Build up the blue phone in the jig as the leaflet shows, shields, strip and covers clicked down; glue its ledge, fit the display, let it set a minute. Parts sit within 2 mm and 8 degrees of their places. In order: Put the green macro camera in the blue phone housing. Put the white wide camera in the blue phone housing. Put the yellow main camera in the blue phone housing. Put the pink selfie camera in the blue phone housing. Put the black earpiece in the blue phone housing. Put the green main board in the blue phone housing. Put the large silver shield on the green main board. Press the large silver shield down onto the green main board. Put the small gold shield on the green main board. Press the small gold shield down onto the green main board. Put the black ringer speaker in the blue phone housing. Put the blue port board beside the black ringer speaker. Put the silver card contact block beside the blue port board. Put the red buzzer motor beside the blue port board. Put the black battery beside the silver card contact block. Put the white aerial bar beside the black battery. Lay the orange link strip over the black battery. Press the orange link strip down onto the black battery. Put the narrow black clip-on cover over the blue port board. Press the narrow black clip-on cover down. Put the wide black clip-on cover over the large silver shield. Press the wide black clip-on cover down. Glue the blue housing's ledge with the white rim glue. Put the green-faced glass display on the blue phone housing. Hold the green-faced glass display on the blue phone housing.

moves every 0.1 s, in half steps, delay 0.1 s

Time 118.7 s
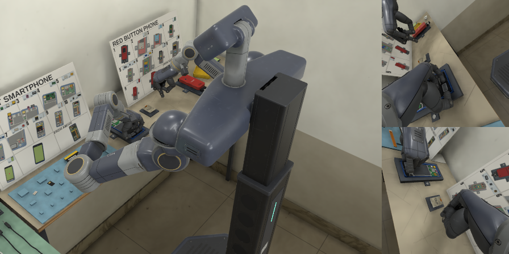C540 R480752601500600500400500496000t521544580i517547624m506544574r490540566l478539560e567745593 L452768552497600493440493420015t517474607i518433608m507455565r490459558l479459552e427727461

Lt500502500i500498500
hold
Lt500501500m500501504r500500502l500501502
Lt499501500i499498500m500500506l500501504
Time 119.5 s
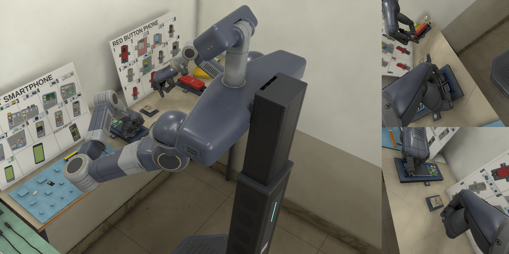C540 R479752601500600500400500496000t521544580i517547624m506544574r490540566l478539560e567745593 L452765552498600493441493419018t516476607i517430608m507456572r490460563l478460556e427726460

R464508437 L469494485502466500500r500500502
R456512422 L469496485502464500500l501500502
R452512414e459504496 L469498485502464502500e501500469
R452512414e453500499 L470498487502464502500e499498470
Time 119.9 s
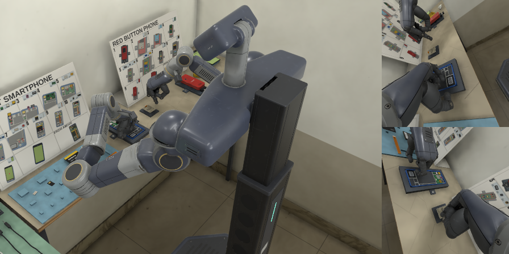C540 R471754587500600500400500496000t521544580i517547624m506544574r490540566l478539560e559747592 L445764549499600494464494407018t516477607i517430608m507457574r490460566l478460558e427728453

R452512414e449502496 L470498487502464502500l500500501
R453512416e444502494 L472500486502464500500
R453512416e442498493 L472498486502464500500
R453512420e442496491 L469498485500466502500
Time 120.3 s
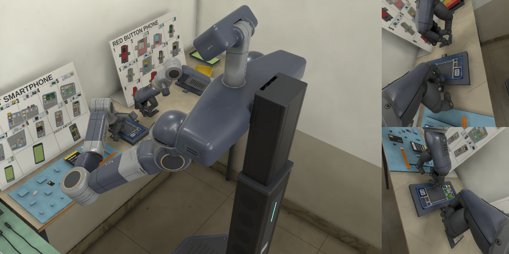C540 R462757571500600500400500496000t521544580i517547624m506544574r490540566l478539560e550747592 L439764547500600495487495401018t516477607i517430608m507457574r490460566l478460559e428728448

R464508437 L470498487500466502500
R477506455 L472500486502464502500
R488502478 L472500486502464502500
L472500486500464502500
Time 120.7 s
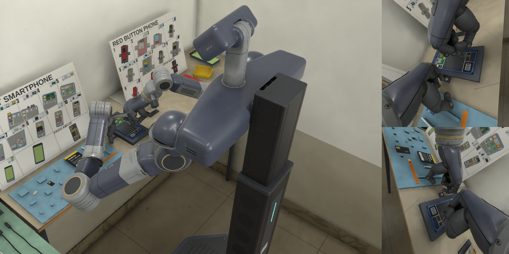C540 R453759557500600500400500496000t521544580i517547624m506544574r490540566l478539560e540746590 L432764544501600497514497401018t516477607i517430608m507457574r490460566l478460559e429730444

L472498488500464502500
L472498486502464500500
L470498487502466500500e503502495
L470498487500466502500e500500498
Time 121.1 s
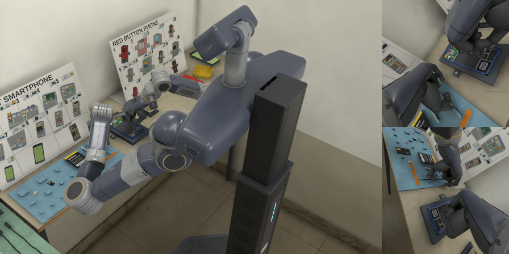C540 R453759556500600500400500496000t521544580i517547624m506544574r490540566l478539560e539746589 L426764541501600498541498409018t516477607i517430608m507457574r490460566l478460559e431732442

L470500487500464502500e500504502
L472500486502464502500
L472500488502464502500
L474502488500464502500
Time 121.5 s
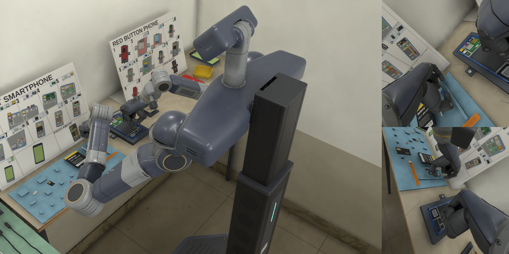C540 R453759556500600500400500496000t521544580i517547624m506544574r490540566l478539560e539746589 L419764538501600499564499423018t516477607i517430608m507457574r490460566l478460559e432733442

L474506488500466502500
L476508488500470502500
L487504492500482500500
hold
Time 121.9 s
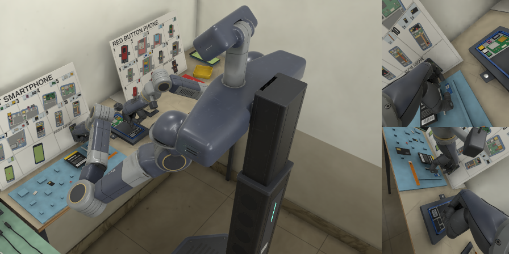C540 R453759556500600500400500496000t521544580i517547624m506544574r490540566l478539560e539746589 L412766536500600500581500441018t516477607i517430608m507457574r490460566l478460559e433735444

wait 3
R502500500
L502500502
hold
hold
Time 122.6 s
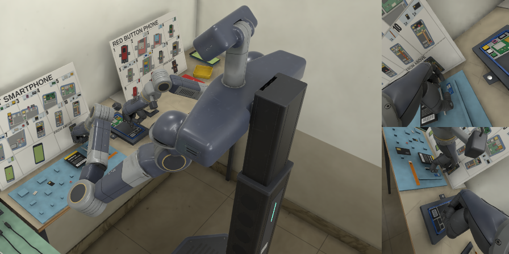C540 R453759556500600500400500496000t521544580i517547624m506544574r490540566l478539560e539746589 L412766536501600500582500443018t516477607i517430608m507457574r490460566l478460559e433735444

hold
R504508489 L504506499500498502500e498496502
R505516479 L504516501
R503516483 L505518503
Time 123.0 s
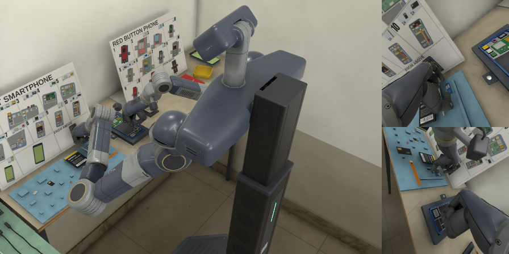C540 R453761555500600500400500496000t521544580i517547624m506544574r490540566l478539560e539747589 L412767536500600500583500444018t516477607i517430608m507457574r490460566l478460559e433735444

R503514493 L504516501
R502512500 L502512500
R502510500 L502510500
hold
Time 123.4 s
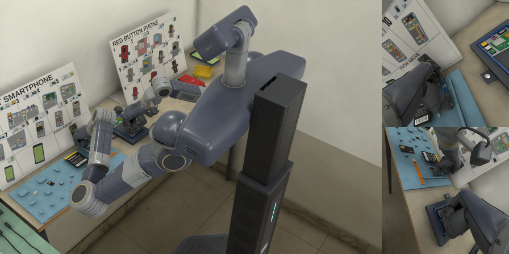C540 R453764554500600500400500496000t521544580i517547624m506544574r490540566l478539560e540749587 L412770536500600500583500444018t516477607i517430608m507457574r490460566l478460559e434737444

R502502500
Lt501496500i501504500
Lt501495500i501505500
Ri500502501
Ri500503501 Lt500501499i500501499
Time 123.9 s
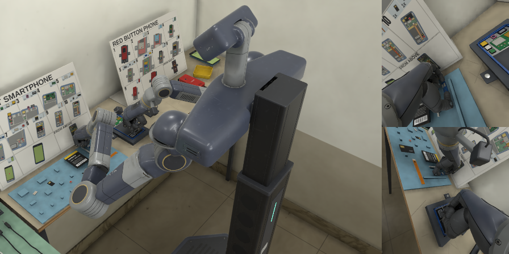C540 R453764554500600500400500496000t521544580i517546624m506544574r490540566l478539560e541749587 L412771536500600500583501444015t517475607i517432608m507457574r490460566l478460559e434737444

Lt500498498i500503498m500500499r500500499l501500499
Ri499503501 Lt500497498i500504498m500500497r500500497l501500497
Ri499502501
L502494500m500500497r500500497
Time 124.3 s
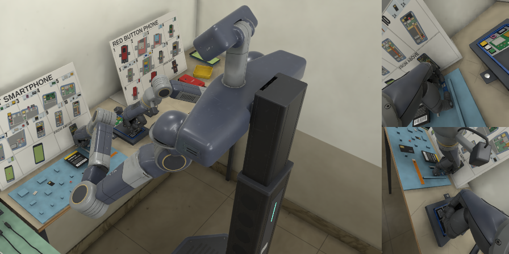C540 R453764554500600500400500496000t521544580i518547624m506544574r490540566l478539560e541749587 L412771536500600500583500444015t517475606i517432607m507457573r490460565l479460558e434737444

Ri499503501 L502488500m500500497r500500497l500500498
Ri499502501 L502482500m500500497l500500498
L502480500
Ri499503501 L500486500m500500497r500499497l501499498
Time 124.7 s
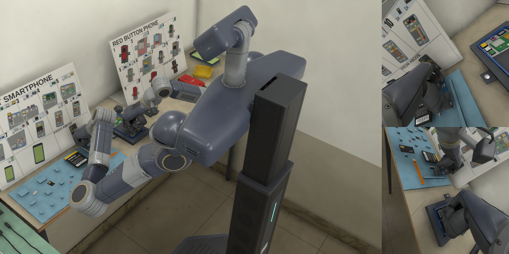C540 R453764554500600500400500496000t521544580i517547624m506544574r490540566l478539560e541749587 L413769536500600500583500444015t517475606i517432607m507457569r490460561l479460555e433736444

hold
hold
Lm500499498r500499498l500499499
R502502500
Ri499504501
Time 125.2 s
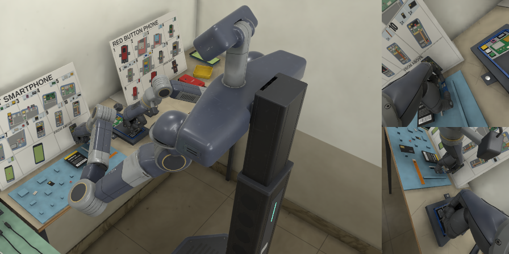C540 R453764554500600500400500496000t521544580i517547624m506544574r490540566l478539560e541749587 L413767536500600500583500444016t517475606i517432607m507456565r490459558l479459553e433736445

hold
hold
hold
Ri499505501
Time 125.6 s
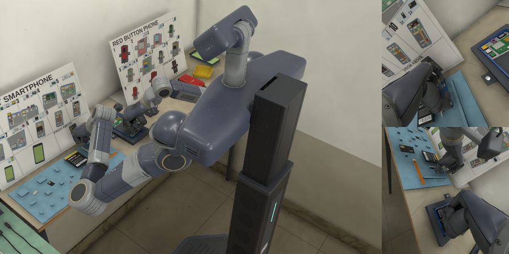C540 R453764554500600500400500496000t521544580i517547624m506544574r490540566l478539560e541749587 L412767536500600500583500444016t517475606i517432607m507456565r490458557l479458552e433736445

hold
hold
Ri499506502
hold
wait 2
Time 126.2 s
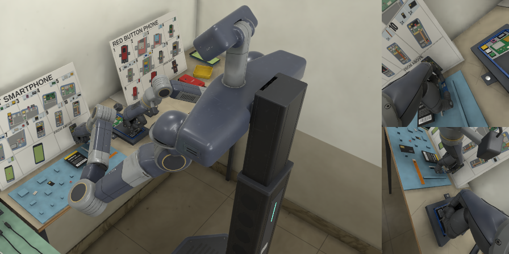C540 R453764554500600500400500496000t521544580i517548625m506544574r490540566l478539560e541749587 L412767536500600500583500444016t517475606i517432607m507456565r490458557l479458552e433736445

hold
Ri499504501
R502496500 L509494503500492500500
R502486500 L522486509500478498500
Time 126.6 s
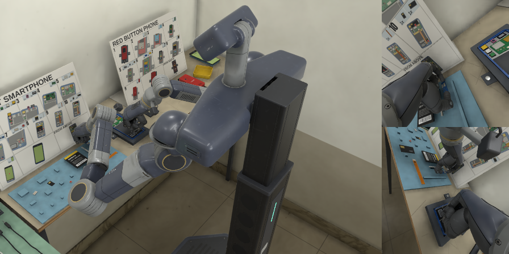C540 R453764554500600500400500496000t521544580i517549625m506544574r490540566l478539560e540749587 L413767536500600500583500445016t517475606i517432607m507456565r490458557l479458552e433736446

R507476509i500501500 L532482513500468498500
R516474528i500497499 L537486517502464498500e494496556
R530476550i501496499 L539490518502464500500
R543480570i501496499e551498516 L541494518502464500500
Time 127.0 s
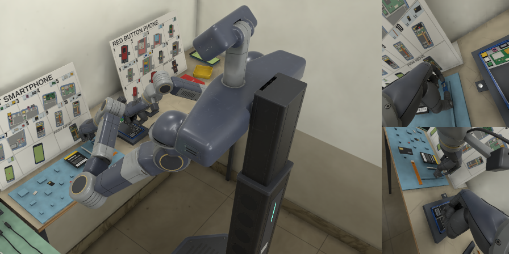C540 R454760556500600500400500496000t521544580i517551625m506544574r490540566l478539560e541748589 L418765539501600501593499463016t517475606i517432607m507456565r490458557l479458552e432736454

R549484583i500498500e561498515 L543498518502464498500
R552486589e560498511 L541500518502464498500
R552486587e556498508 L539500518502464500500
R550486587e552496508 L539500518504464499500
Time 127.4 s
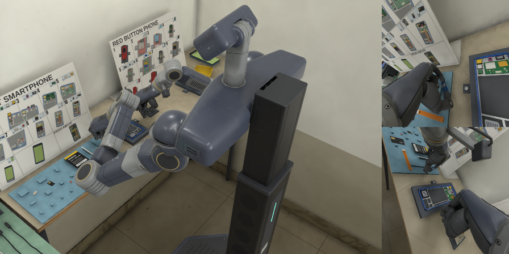C540 R464756574500600500400500496000t521544580i517547624m506544574r490540566l478539560e553748591 L427764543502600503599499489016t517475606i517432607m507456565r490458557l479458552e434737467

R550486587e546492507 L544500520504464497500e495466559
R550484585e542490508 L541500518502464498500e466414558
R544486574e533490507 L537498517502464500500e467398560
R533490556e523490507 L537498515502462498500e485412561
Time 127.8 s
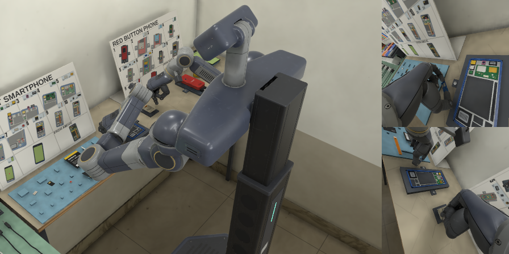C540 R475753593499600500400499496000t521544580i517547624m506544574r490540566l478539560e564746593 L436764548501600506599498516016t517475606i517432607m507456565r490458557l479458552e432729479

R521494533 L539498514504462497500e501428561
R510496513 L539498516504464497500e511440557
L539498516504464497500e518454554
L539498516504464497500e524462553
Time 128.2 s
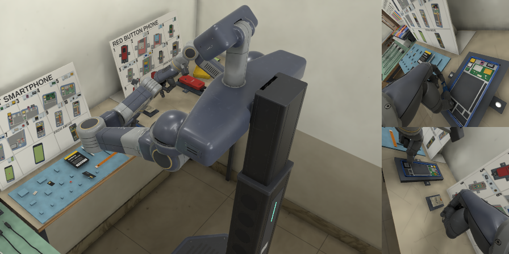C540 R480752602500600500400500496000t521544580i517547624m506544574r490540566l478539560e568745593 L444764552500600508590497543016t517475606i517432607m507456565r490458557l479458552e432713492

L541498516504464497500e526464549
L541498516504464497500e529472546
L539498516502464498500e531478542
L537498515502466498500e530486536
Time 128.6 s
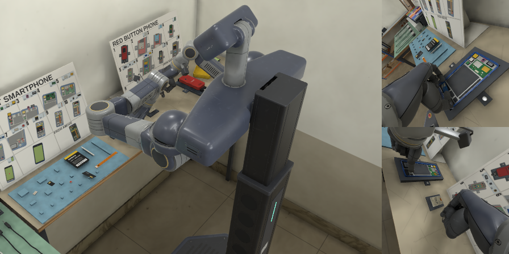C540 R480752602500600500400500496000t521544580i517547624m506544574r490540566l478539560e568745594 L452764556498599510575494566016t517475606i517432607m507456565r490458557l479458552e437705503

L526502510502476500500e522490525
L512508502502488500500e510494511
L504512497e503494504
L499510496e500490502
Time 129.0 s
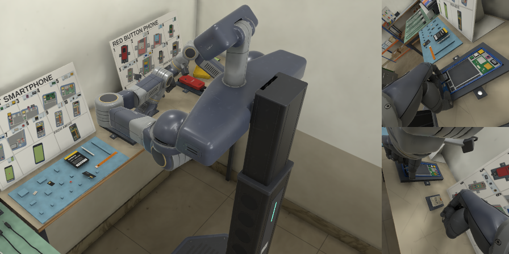C540 R480752602500600500400500496000t521544580i517547624m506544574r490540566l478539560e568745594 L458765559497599511562493579016t517475606i517432607m507456565r490458557l479458552e442703509

L500508498e500494500
Le503496504
L500500498
R500500498
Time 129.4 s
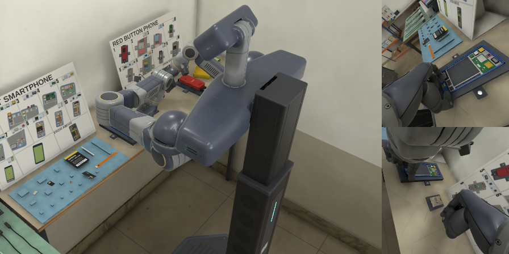C540 R480752601500600500400500496000t521544580i517547624m506544574r490540566l478539560e568745594 L458767559497599511561493579016t517475606i517432607m507456565r490458557l479458552e442701509

hold
hold
hold
R499498496 L499498494
hold
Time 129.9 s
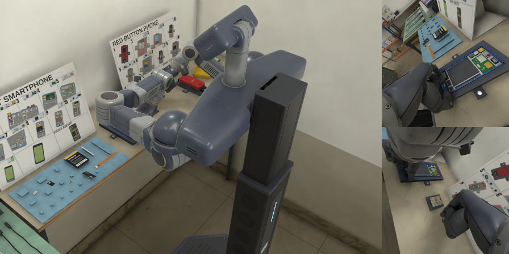C540 R480752602500600500400500496000t521544580i517547624m506544574r490540566l478539560e568745594 L458767559497599511561493579016t517475606i517432607m507456565r490458557l479458552e442701509

R499498496
L500500498
hold
hold
L499502496
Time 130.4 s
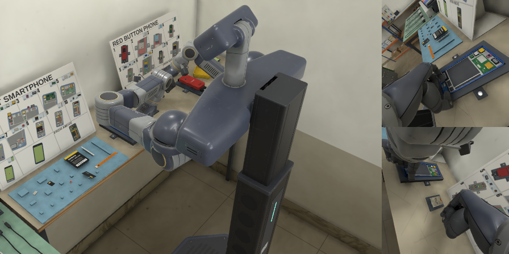C540 R480752601500600500400500496000t521544580i517547624m506544574r490540566l478539560e567745594 L458767559497599511561493579016t517475606i517432607m507456565r490458557l479458552e442701509

L499504496e500494500
Le500492500
L500500498t500498499r500499500
Lt500499500i500501500r500499500
